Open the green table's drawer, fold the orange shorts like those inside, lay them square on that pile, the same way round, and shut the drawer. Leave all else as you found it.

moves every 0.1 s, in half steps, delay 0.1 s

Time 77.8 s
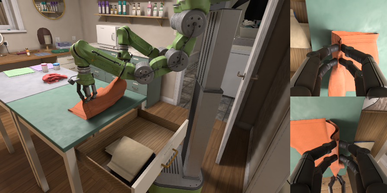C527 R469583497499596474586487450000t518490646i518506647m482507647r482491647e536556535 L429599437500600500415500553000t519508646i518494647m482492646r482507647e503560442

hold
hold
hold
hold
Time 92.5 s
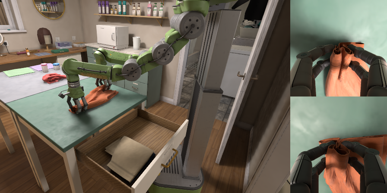C527 R430622520501600500587500452012t519487644i518515643m482515643r482488643e506563533 L411622445500600500417500556029t518527645i518482643m482477644r482521644e488558445

R497502505r500496502 L497498505t500496500i500501501m500501500r500499501
R495502505t500500501i500503502m500502502 L497500505t500499501i500499501m500499501
R497502505m500502501r500498501 L495500505t500500501m500499501r500502501
R499502504t500499501i500502501r500498501 Lt500500501i500499501m500499501
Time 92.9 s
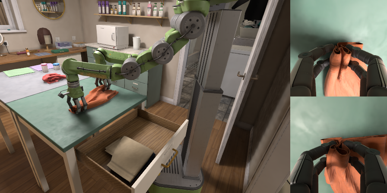C527 R428622521500600500587500452016t519488645i518519645m482518645r482484645e505562534 L410622446500600500417500556022t518521645i518483645m482477645r482519644e487557445

Rm500500501 L500500502r500502502
Rm500500501
Ri500501501m500500501
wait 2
R501500504t500497501i500504501m500503501r500496501 L502498501t500502501i500497501m500498501r500504501
R501498504t500484502i500513502m500513502r500486502 L502494501t500512501i500486502m500489501r500514502
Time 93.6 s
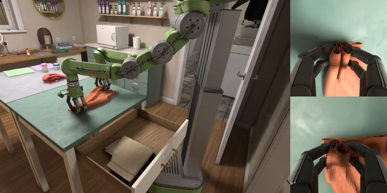C527 R428621521500600500587500452018t519487646i518520646m482520646r482482646e504562534 L409622446500600500417500556024t518522646i518482646m482476646r482520646e487556445

R502496501t500471501i500523501m500524501r500474501 L502492501t500522501i500475502m500480501r500524502
R504494501t500470500i500525500m500525500r500473500 L502492501t500523500i500474500m500479500r500525500
R504494499i500522499m500523499r500481499 Lm500485499r500522499
R502494500t500491499i500516498m500516498 L504492499m500493499r500516498
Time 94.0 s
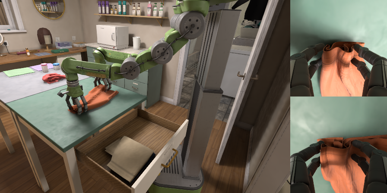C527 R428621521500600500587500451069t519458647i518542647m482542647r482458647e504562534 L409621446500600500417500556070t518544647i518458648m482456647r482542647e487556446

R502494501i500505499m500505499 Lr500505499
R502494501i500499500m500499500 L502494501r500499500
L502494501
R502496501
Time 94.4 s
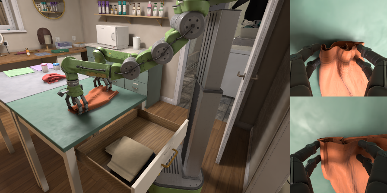C527 R428620521500600500587500451082t519453647i518550646m482550646r482452647e504561534 L409620446500600500417500556079t518548647i518452647m482452647r482550646e487556446

Lr500498500
R504496501m500499500 L504496501r500499500
R504496501 L504494501
hold
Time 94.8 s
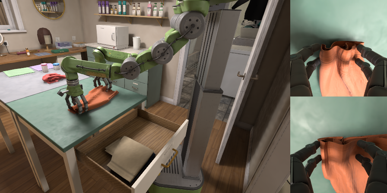C527 R428619521500600500587500452080t519453647i518548646m482548647r482452647e504561534 L409619446500600500417500556079t518548647i518452647m482452647r482548646e487556446

R502496501
hold
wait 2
Rt500494500i500505500m500506500r500494500 L504496499t500506500i500494500m500494500r500505500
Rt500488500i500511500m500511500r500489500 Lt500512500i500488500m500489500r500511500
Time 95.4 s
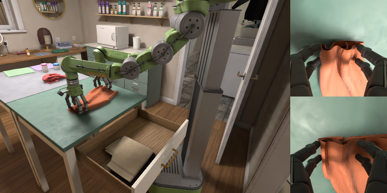C527 R428619521500600500587500452080t519453647i518548646m482548647r482452647e504561534 L409619446500600500417500556079t518548647i518452647m482452647r482548646e487556446

R502496500t500484500i500516500m500516500r500484500 L506496500t500516500i500483500m500484500r500516500
Rt500481500i500518500m500518500r500482500 L506494500t500519500i500482500m500483500r500518500
R502494501t500486500i500515500m500515500r500485500 L504492501i500485500m500485500r500515500
R504492501 L504492499500500502500t500508500
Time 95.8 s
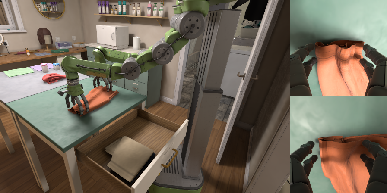C527 R428619521500600500587500452113t519435647i518564647m482564647r482436647e504561534 L410619446500600500417500556113t518565647i518436647m482436647r482564647e487557445

R504492501498502500500t500497500 L504492499
R502492501 L504492499t500501500
R502492501 L504490499
R502490501 L504490499
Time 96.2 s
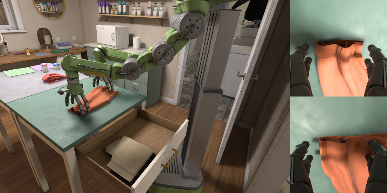C527 R428618521500600500587500451126t519427647i518573647m482573647r482427647e504561534 L410617446499600500417499556126t518573647i518427647m482426647r482573647e488557445

R507488502 L502488500
R509484504 L501484498
R512482505 L500478494
R516478506500502500500 L500474492
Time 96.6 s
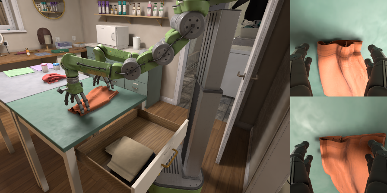C527 R429615522500600500587500451126t519427647i518573647m482573647r482427647e506561534 L410615445499600500417499556126t518573647i518427647m482427647r482573647e488557445

R521474509 L498470490
R525472510 L497466488
R528468514500502500500 L494462485
R530464513 L494460483
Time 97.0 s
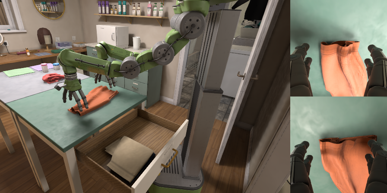C527 R433610523500600500587500450126t519427647i518573647m482573647r482427647e508562535 L409609443499600501417499556126t519573647i518427647m482427647r482573647e486555444

R533462515 L494456483
R535462516502502500500 L493454481
R537460515 L493452481
R534460514500502498500 L493454481498502500500
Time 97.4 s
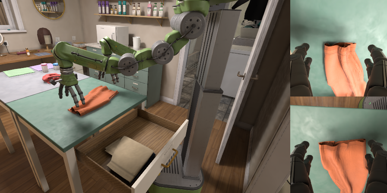C527 R439602526499600500586501449126t519427647i518573647m482573647r482427647e513562537 L406601439499600501417499556126t518573647i518427647m482427647r482573647e484550442

R523474511500502498500 L497470488
hold
hold
hold
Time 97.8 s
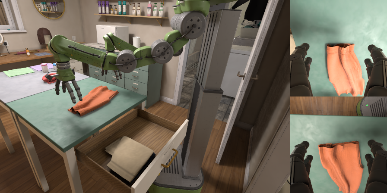C527 R444597528499600500585500448126t519427647i518573647m482573647r482427647e517560538 L405594436499600500418499557126t518573647i518427647m482427647r482573647e482546441

hold
hold
B500498502
B501495504
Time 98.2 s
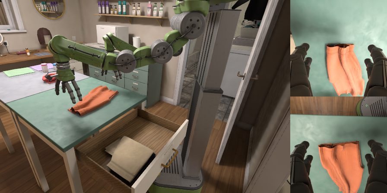C527 R443597528500600500585500448126t519427647i518573647m482573647r482427647e516560538 L405595436499600500418500557126t518573647i518427647m482427647r482573647e482546441

B501493505
B501492506
B501492507
B501491508
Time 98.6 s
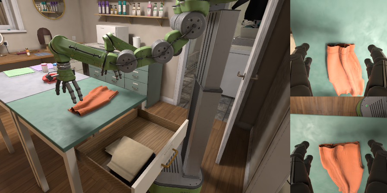C527 R443597529500600500586500449126t519427647i518573647m482573647r482427647e516560539 L406595437499600500417499556126t519573647i518427647m482427647r482573647e482546442

B501490508
B502490508
B502490508
B501490508
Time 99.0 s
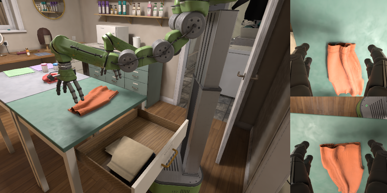C527 R442597530500600500587500451126t519427647i518573647m482573647r482427647e514560542 L407595437499600500416499554126t518573647i518427647m482427647r482573647e484547444

B501491508
B501492507
B501494505
B501495504
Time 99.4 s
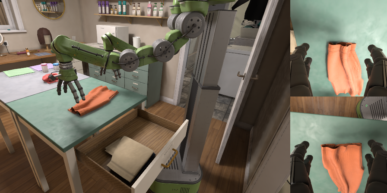C527 R441597531500600500588500453126t519427647i518573647m482573647r482427647e513560545 L408595437499600500414500551126t518573647i518427647m482427647r482573647e485547446

B501497503
L502498500
hold
hold
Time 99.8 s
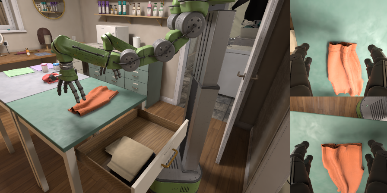C527 R440597531500600500589500454126t519427647i518573647m482573647r482427647e512560545 L409595437499600500414500551126t519573647i518427647m482427647r482573647e485546446

B500501499
B499507494
B499512491
hold
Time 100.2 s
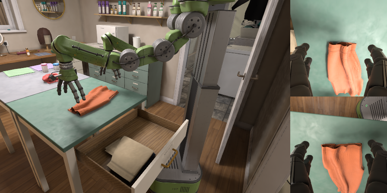C527 R441597531500600500588500453126t519427647i518573647m482573647r482427647e513560545 L408595437499600500414500551126t519573647i518427647m482427647r482573647e484546446

hold
hold
hold
hold
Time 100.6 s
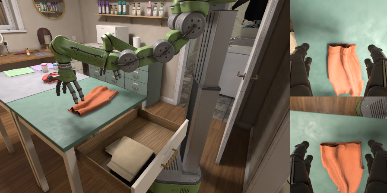C527 R441597529500600500588500452126t519427647i518573647m482573647r482427647e513560543 L408595436499600500415499552126t519573647i518427647m482427647r482573647e484546445

hold
hold
hold
hold
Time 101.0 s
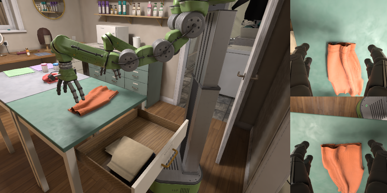C527 R441597530500600500588500452126t519427647i518573647m482573647r482427647e513560543 L408594437499600500415500552126t519573647i518427647m482427647r482573647e484546445

hold
hold
hold
hold
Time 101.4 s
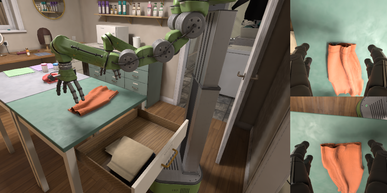C527 R441597530500600500588500452126t519427647i518573647m482573647r482427647e513560543 L408595436499600500415499552126t519573647i518427647m482427647r482573647e484546445

hold
hold
B499495503
B497484511
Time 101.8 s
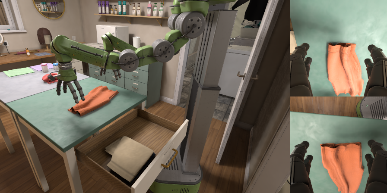C527 R441597530500600500588500452126t519427647i518573647m482573647r482427647e513560543 L408595436499600500415499552126t519573647i518427647m482427647r482573647e484546445

B495470521
B493458529
B492449534
B491443538
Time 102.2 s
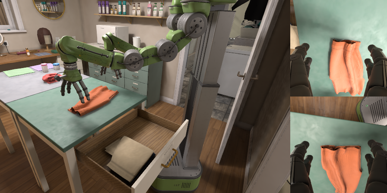C527 R442597534500600500591500458126t519427647i518573647m482573647r482427647e514560551 L415595438499600500411499546126t519573647i518427647m482427647r482573647e490546451

B491441540
B491444539
B492451534
B494461527
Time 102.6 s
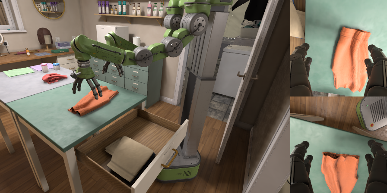C527 R444597544500600500595500469126t519427647i518573647m482573647r482427647e512560568 L428594446499600499407500536126t519573647i518427647m482427647r482573647e500546466

B496473519
B498487510
B500494505
B503492509
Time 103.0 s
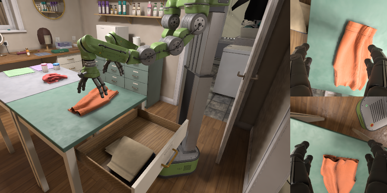C527 R444597548500600500597500474126t519427647i518573647m482573647r482427647e511560576 L432594449499600499405500531126t519573647i518427647m482427647r482573647e505546474

B507483519
B510473529
B513464537
B516456545
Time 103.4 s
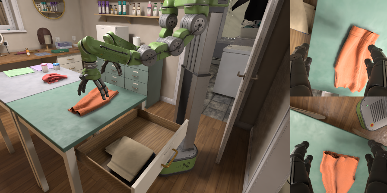C527 R440597544500600500598500480126t519427647i518573647m482573647r482427647e506560578 L435595445499600500403499525126t519573647i518427647m482427647r482573647e505546476

B519450552
B521446558
B523442563
B525439567
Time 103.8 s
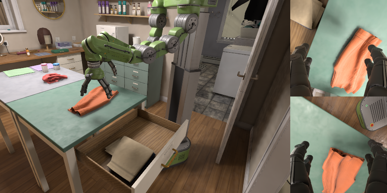C527 R429597543500600500600500496126t519427647i518573647m482573647r482427647e490560585 L440594444499600499400500509126t519573647i518427647m482427647r482573647e505546484

B527436570
B527436571
B527435571
B526436569
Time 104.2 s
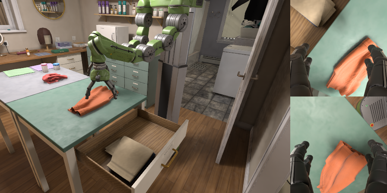C527 R417597535500600500599500517126t519427647i518573647m482573647r482427647e468560589 L448594440500600499401499488126t519573647i518427647m482427647r482573647e503546493

B525438566
B523442563
B521446558
B519452552
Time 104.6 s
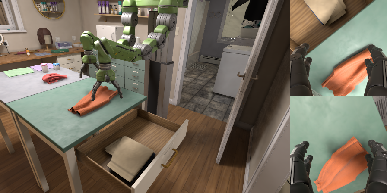C527 R406597526500600500593500536126t519427647i518573647m482573647r482427647e446560589 L456594440500600499405500469126t519573647i518427647m482427647r482573647e499546502

B516458545
B513466538
B510473529
B507481520
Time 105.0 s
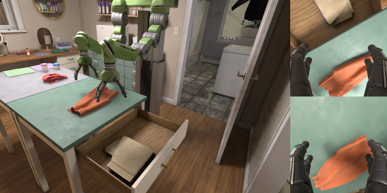C527 R400597518500600500588500548126t519427647i518573647m482573647r482427647e429560586 L461594440500600499410500456126t519573647i518427647m482427647r482573647e496546508

B503490511
B504497503
B511500499
B522501499
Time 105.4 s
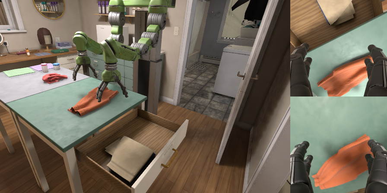C527 R399597517500600500587500550126t519427647i518573647m482573647r482427647e426560585 L461594440500600499411499455126t518573647i518427647m482427647r482573647e495547509

B532501500
B539500500
B542499500
B540499500
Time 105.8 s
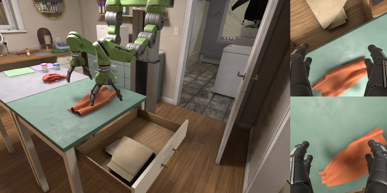C527 R392597505500600500587500550126t519427647i518573647m482573647r482427647e419560575 L454595427500600499411499455126t519573647i518427647m482427647r482573647e488546498

B535500500
B525500500
B513500500
hold
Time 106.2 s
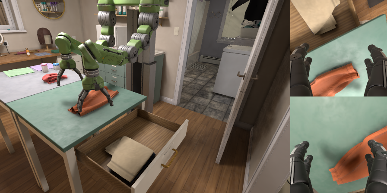C527 R383598493500600500587500550126t519427647i518573647m482573647r482427647e411560563 L445595415500600500411500455126t519573647i518427647m482427647r482573647e479547486

hold
hold
hold
hold
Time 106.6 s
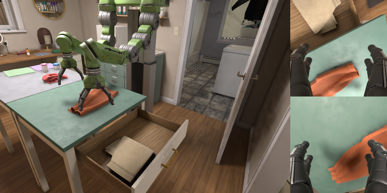C527 R385597494500600499587501550126t519427647i518573647m482573647r482427647e411560562 L447594417500600499411499455126t519573647i518427647m482427647r482573647e479547486

hold
hold
hold
hold
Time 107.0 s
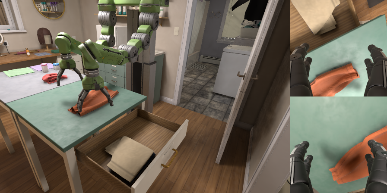C527 R384598493500600500587500550126t519427647i518573647m482573647r482427647e410560562 L446595416500600499411500455126t519573647i518427647m482427647r482573647e479546485

hold
R504498491498496500500t500505500i500495500m500496500r500505500 L494498510500496500500t500495500i500504500m500504500r500495500
R507500478498492500500e499492482 L487500514500492502500
R510500473498490500500i500496500m500496500e499490480 L485500516499490502500i500504500m500504500r500496500
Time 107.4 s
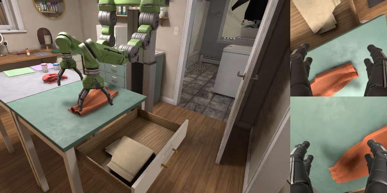C527 R385597492500600499586501552125t519429647i518570647m482571647r482430647e411560562 L445594417500600499412499453125t518570647i518429647m482429647r482570647e479547486

R510498475496490501500t500503500i500496500m500496500r500504500e499492482 L486498518499490502500t500497499i500503499m500504499r500496499
R511498477496492501500t500503500i500496500m500496500r500504500 L486498520501490504500i500503500m500504500r500496500
R511498479496492501500i500496500m500496500r500504500 L486498520501490504500t500497500i500504500m500504500r500496500
R509500479496490501500t500503499i500496499m500497499r500504499 L488500517499490502500t500497500i500504500m500505500r500495500
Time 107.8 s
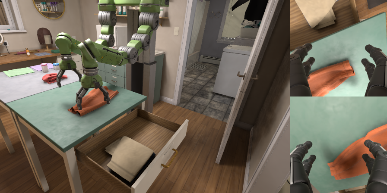C527 R387597486499600498582502557115t519434647i518565647m482565647r482435647e411558558 L442595420497600499416497446117t518566646i518433647m482434647r482565647e478549488

R509500479496490501500i500496500m500497500r500504500 L487502516500490502500t500497500i500504500r500495500
R509500477498492500500t500503500i500496500m500496500r500504500 L487500516500490502500t500497500i500504500m500504500r500495500
R509502477498492500500t500504500i500495500m500495500r500505500 L487500516500490502500t500497500i500504500m500504500r500495500
R509500479496492501500t500504500 L487502516499492502500t500497500i500504500m500504500r500495500
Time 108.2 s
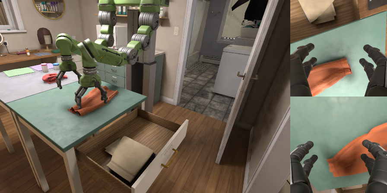C527 R388598480499600496578503563107t519437647i518560647m482561647r482440647e411557555 L439595423496600499420496440108t518562647i518438647m482439647r482559647e477551490

R508500482496492501500t500504500i500495500m500496500r500504500 L488502517499492502500t500497500i500504500m500504500r500495500
R508500482496492499500t500503500i500495500m500496500r500505500 L490500517500492502500t500497500i500504500m500504500r500495500
R508500482496492499500t500503500i500495500m500496500r500505500 L489500515500492502500t500497500i500504500m500504500r500495500
R508502482498492500500t500504500i500495500m500496500r500505500 L489502515500492502500t500496500i500504500m500505500r500495500
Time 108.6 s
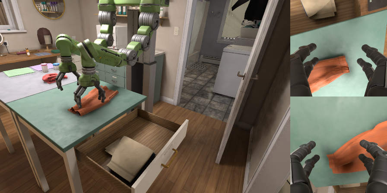C527 R390598476499600494574505567096t519442647i518554647m482556647r482446647e411557552 L436596426494600498424494435099t518558647i518443647m482444647r482553647e477553492

R508502482498494500500t500504500i500495500m500496500r500505500 L489504515500492502500t500496500i500504500m500505500r500495500
R508502482498494500500t500504500i500495500m500495500r500505500 L489504513499492502500t500496500i500504500m500505500r500495500
R508500483496494501500t500504500i500495500m500495500r500505500 L491502513499492502500t500496500i500504500m500505500r500495500
R508502483496494501500t500504500i500495500m500495500r500505500 L491502515500492502500t500496500i500504500m500505500r500495500
